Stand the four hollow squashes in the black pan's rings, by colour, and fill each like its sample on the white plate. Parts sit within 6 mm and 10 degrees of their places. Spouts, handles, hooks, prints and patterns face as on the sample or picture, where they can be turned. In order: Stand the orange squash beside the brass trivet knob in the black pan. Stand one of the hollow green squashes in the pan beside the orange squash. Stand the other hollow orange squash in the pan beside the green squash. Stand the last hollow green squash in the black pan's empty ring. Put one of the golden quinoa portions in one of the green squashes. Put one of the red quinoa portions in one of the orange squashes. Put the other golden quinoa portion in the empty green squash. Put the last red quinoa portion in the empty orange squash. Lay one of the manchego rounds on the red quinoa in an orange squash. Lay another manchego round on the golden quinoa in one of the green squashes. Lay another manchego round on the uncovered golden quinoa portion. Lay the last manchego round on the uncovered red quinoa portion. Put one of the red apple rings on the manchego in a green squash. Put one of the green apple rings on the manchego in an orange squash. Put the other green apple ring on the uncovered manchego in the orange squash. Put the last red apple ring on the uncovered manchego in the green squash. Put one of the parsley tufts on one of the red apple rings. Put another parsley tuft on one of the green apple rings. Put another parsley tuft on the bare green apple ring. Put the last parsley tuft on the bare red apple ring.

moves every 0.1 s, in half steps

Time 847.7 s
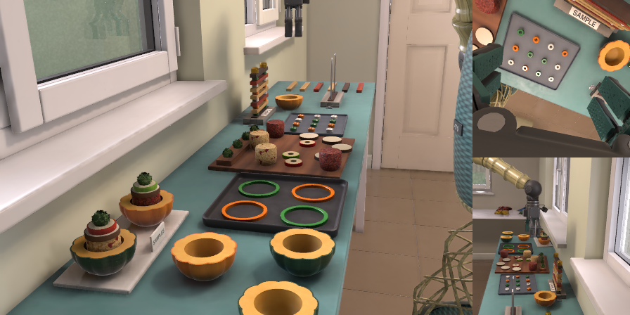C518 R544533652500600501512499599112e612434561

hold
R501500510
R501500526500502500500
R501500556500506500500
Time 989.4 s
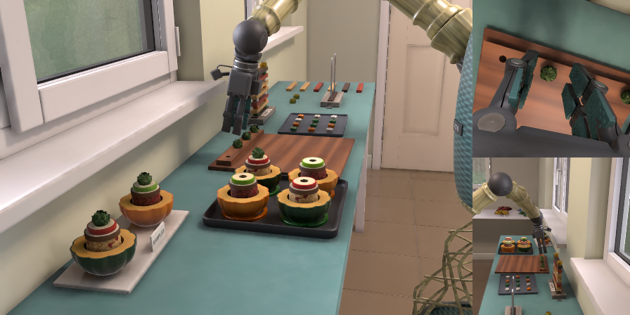C518 R496583571480598507531500595044e583471643

R500502498
R498510500
R496520502
R492536503
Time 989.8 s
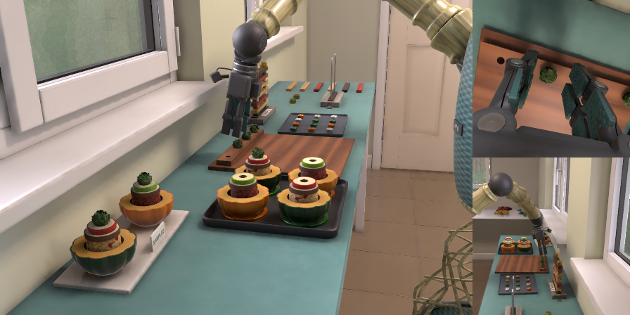C518 R496585571480598507531500595043e582472642

R492544501e480522499
R494534501e482520500
R496520501
hold
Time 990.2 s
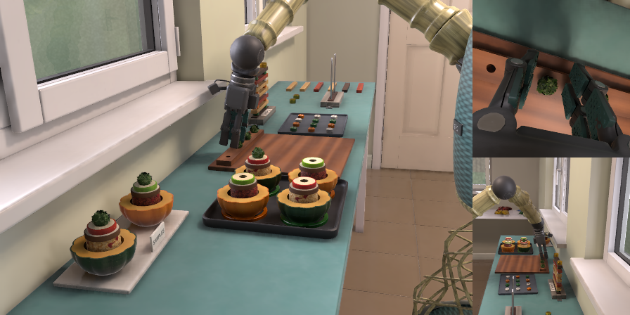C518 R494592572480598507532500595044e579475642

hold
R500500500500500500483
hold
hold
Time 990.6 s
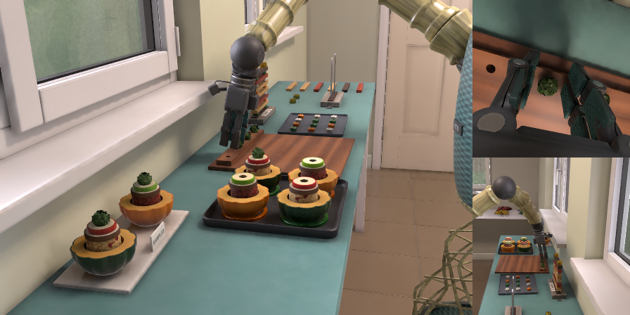C518 R494593571480598507532500595032e578475642

hold
hold
hold
R500480500
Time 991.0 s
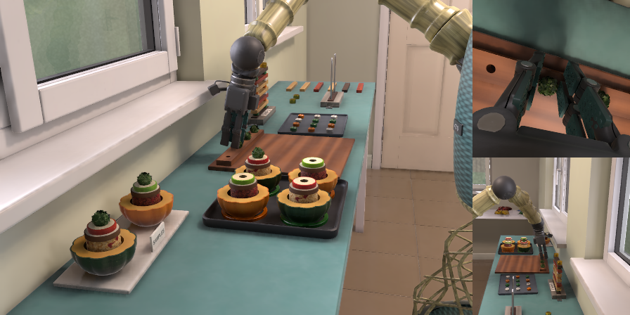C518 R494592572480598507531500595028e578475642

R499458496
R501432478e518476496
R502418455e516470482
R503428429e503468459
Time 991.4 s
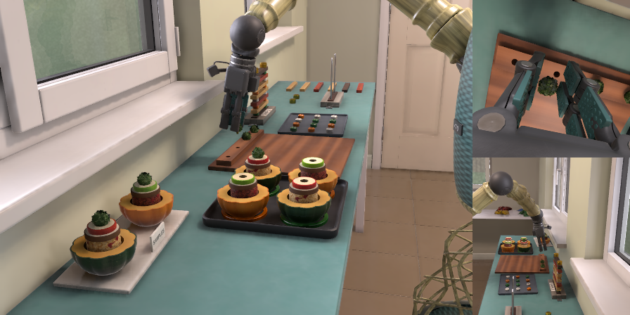C518 R494578565480598506531500595028e582470640

R502446407e488472439
R503466395e477478426
R502480391e472484423
R502488389e470490419
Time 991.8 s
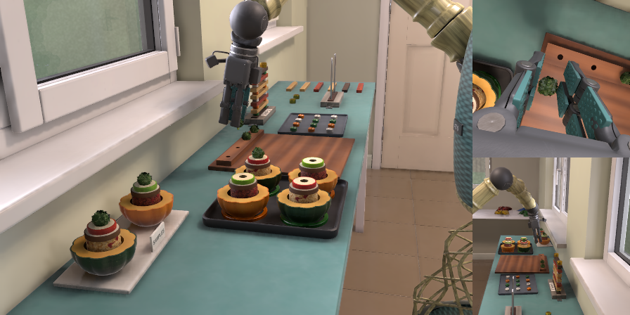C518 R495571542480598507532500595028e578465625

R504494387e471494417
R504498387e473498415
R504498389e473500415
R502500391e475502416
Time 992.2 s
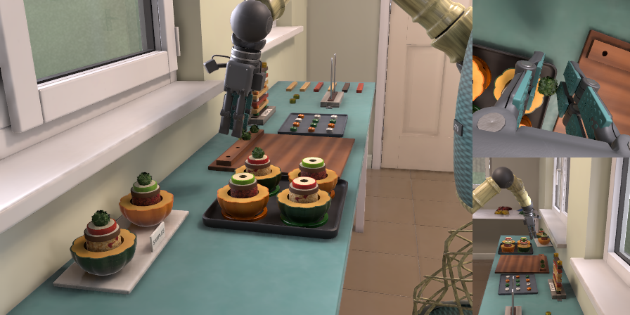C518 R496570521480598507532499595028e571464606

R504500387e477506412
R504502389e479510412
R504502389e481512414
R502504391e483516413
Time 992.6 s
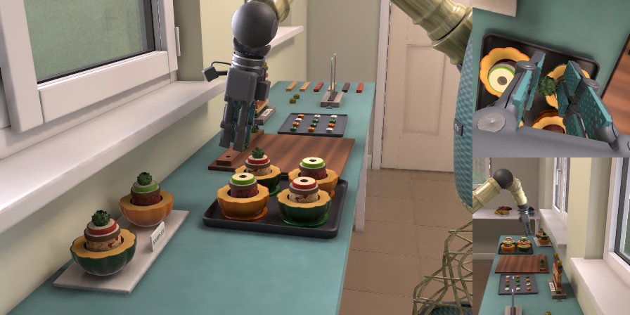C518 R496571496480598507532500595028e566466586

R503506397e485518417
R502510421
R502510449
R501506476
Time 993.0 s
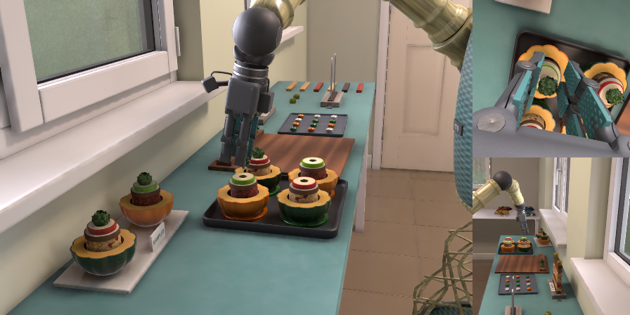C518 R497573478480598507532499595028e564470571

hold
hold
hold
hold
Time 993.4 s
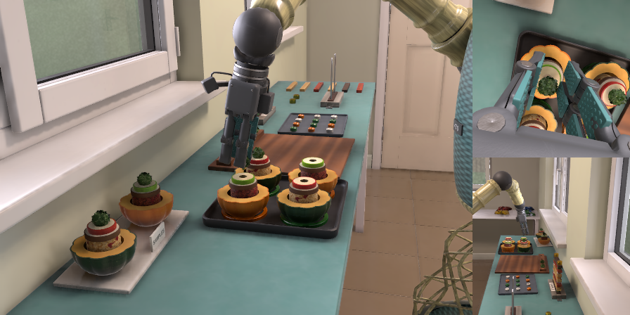C518 R497573478480598507531500595028e564470570

R500510500
R500520500
R498524500
R498518500
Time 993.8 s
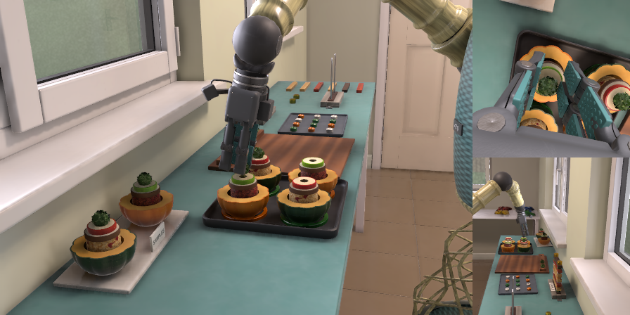C518 R496577478480598507531500595028e563471570

R500512500e492510503
R502508500500500500515e495508505
hold
R500502500
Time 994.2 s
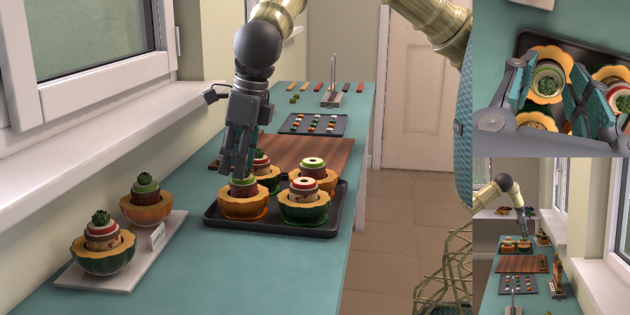C518 R497578478480598507532500595044e562472570

hold
hold
hold
hold
R500482500
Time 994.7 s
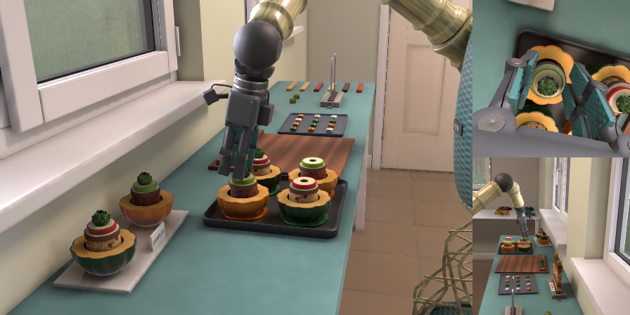C518 R497578478480598507531500595044e562472570

R501464506
R503454536
R505458568e519472566
R506470594e517476587
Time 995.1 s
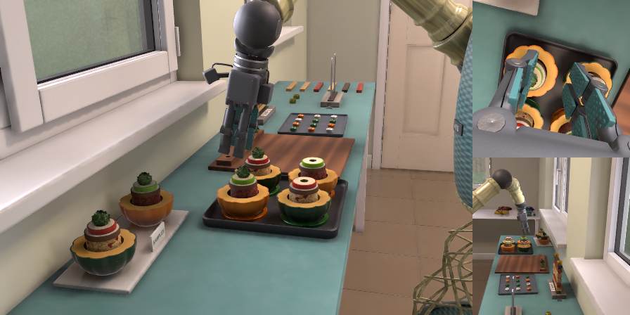C518 R497570485480598507531500595044e566467577

R505484604e520478592
R506492606e522482590
R506496606e524486590
R505498606e525490588
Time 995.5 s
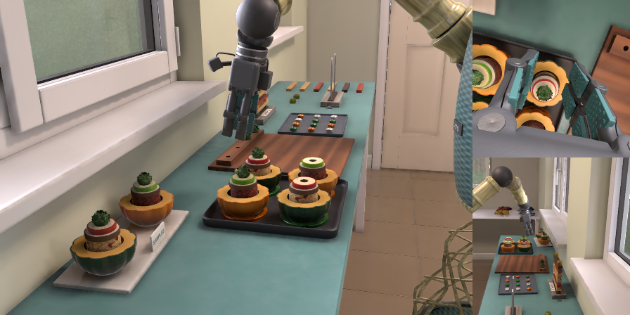C518 R498568511480598506531501595044e570463597

R506498608e529490587
R508498608e529494587
R507500606e531498585
R505502606e533500585
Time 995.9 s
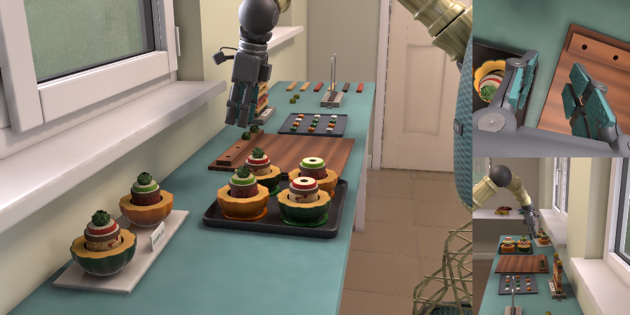C518 R500568535480598506531501595044e577462617

R504500606e535504582
R505500606e537506582
R505502606e538508580
R505504604e540510578
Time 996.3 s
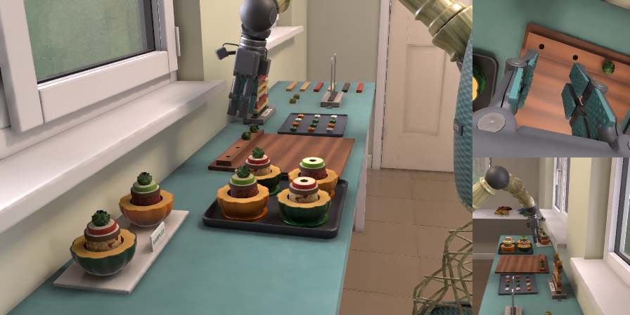C518 R501568558480598506531501595044e585463635

R505508604e540516576
R505516604e540520574
R505526602e535522568
R505542590e526526559
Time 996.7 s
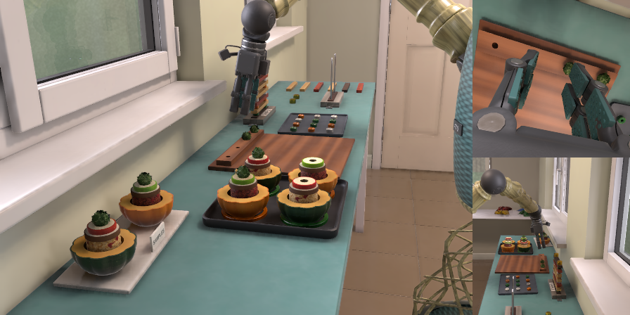C518 R502572580480598506531500595044e593468651

R504556576e514530549
R502556548
R501542520
R500520502
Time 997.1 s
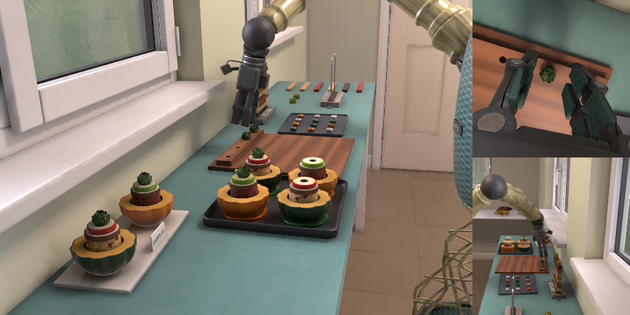C518 R502582589480598506531500595044e594473658

hold
R500500500
hold
hold
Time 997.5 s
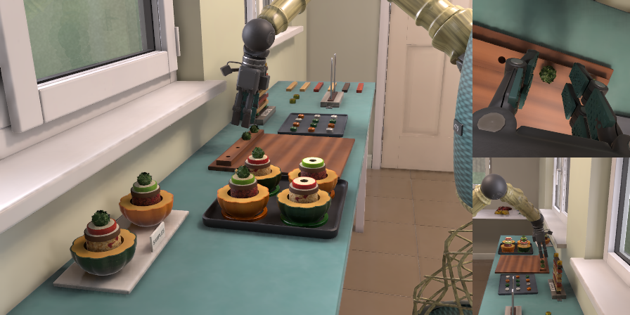C518 R502583589480598507531500595044e594473658

R500508500
R496520501
R492536501e482518500
R490544501
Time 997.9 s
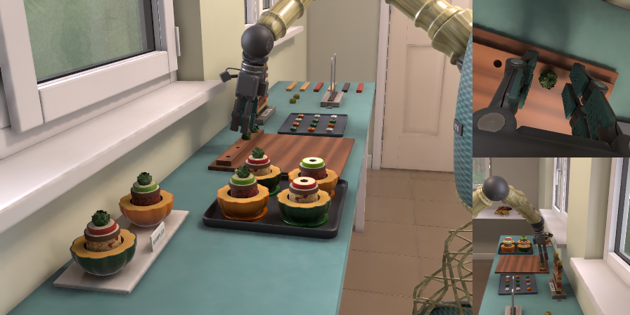C518 R501589590480598507532500595044e592475657

R494536503
R498520500
hold
R500500498
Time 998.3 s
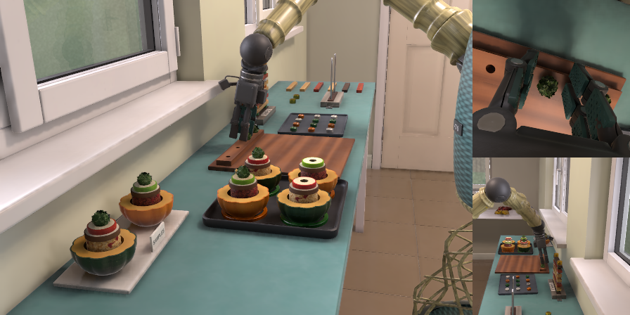C518 R501593590480598507532500595044e589477657

R500500500500500500483
hold
hold
hold
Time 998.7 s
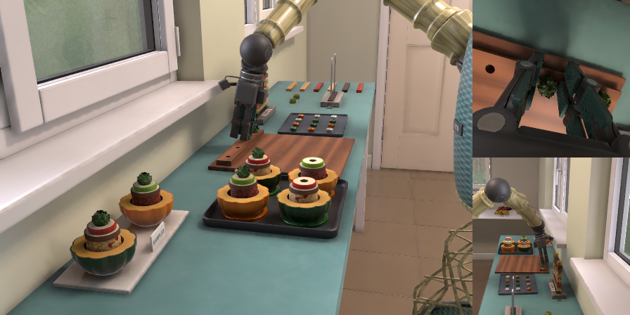C518 R501593590480598507532500595029e589477657

hold
hold
R500482500
R501462496
R506436483e522478501
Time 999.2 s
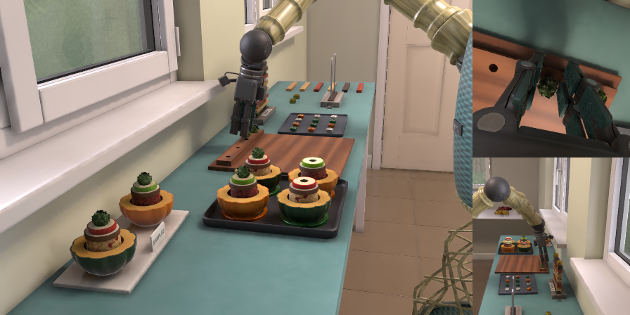C518 R501589590480598507532500595028e591475657

R512422466e523472493
R521428443500500500500e515464476
R530444422e503460461
R533462409e494462450
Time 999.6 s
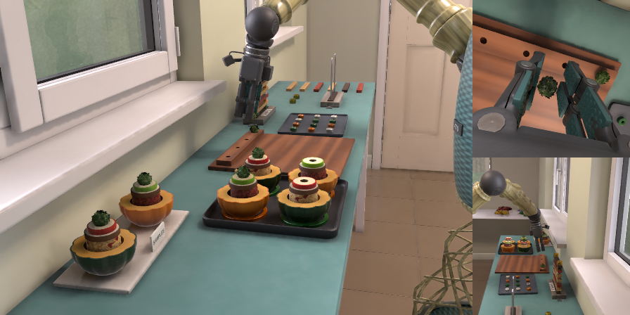C518 R505574578480598506531500595028e594468652

R534476405e487466443
R536486403e482470440
R536490401e482472436
R535494399e479476434
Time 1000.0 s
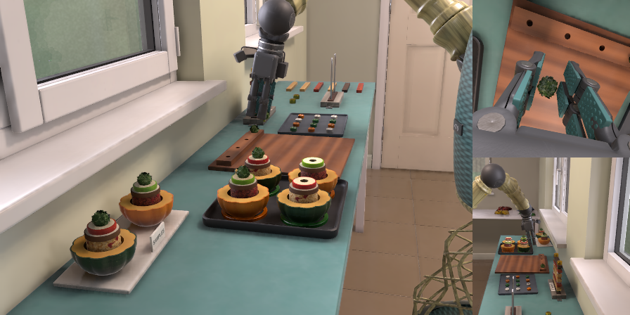C518 R513570557480598507532500595028e591461638

R536498401e479478432
R536500403e479478430
R536500401e481480428
R536500401e482484424
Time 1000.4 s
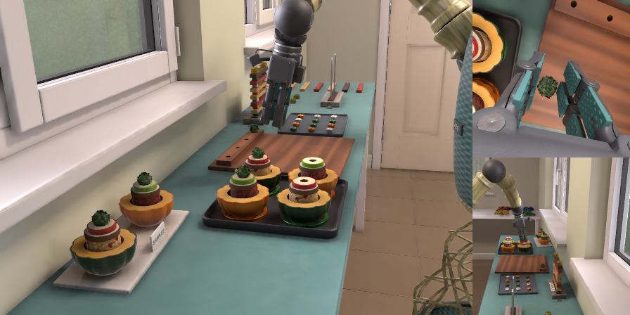C518 R520570536480598507532500595028e586456622

R538500400e484486423
R536502401e484488421
R536502401e486488419
R534504403e488492421
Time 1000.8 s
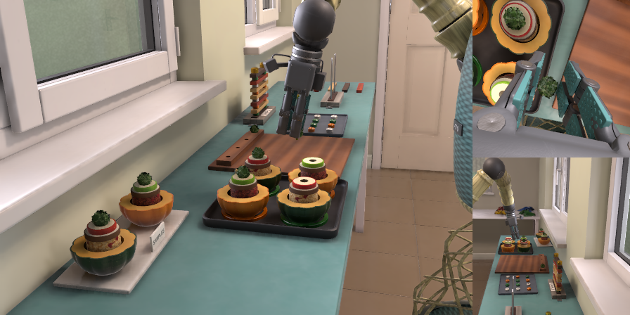C518 R528571514480598507532500595028e583452604

R535506411e488496425
R526510432
R515510456
R508506481
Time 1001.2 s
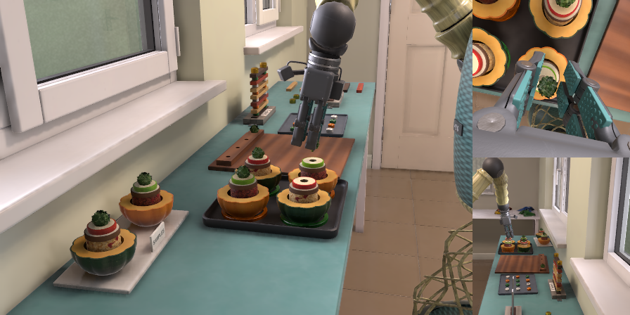C518 R534572499480598507532500595028e581452590

hold
R500500500
hold
R500502500
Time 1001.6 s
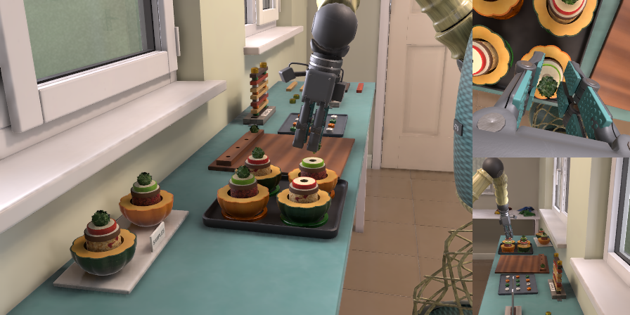C518 R534573498480598507531500595028e581452590

R498510500
R498520500
R498524498
R500520498e489510495
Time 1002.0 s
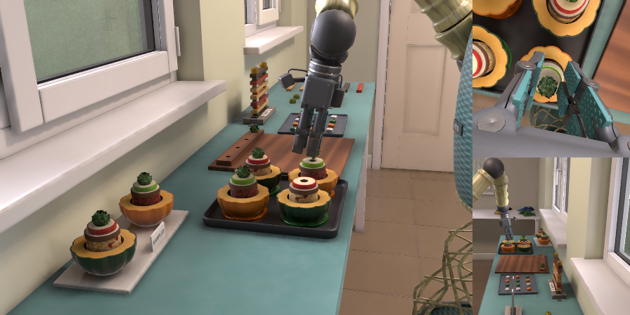C518 R534576498480598507532500595028e580453588

R500512500
R500508500500500500515
hold
hold
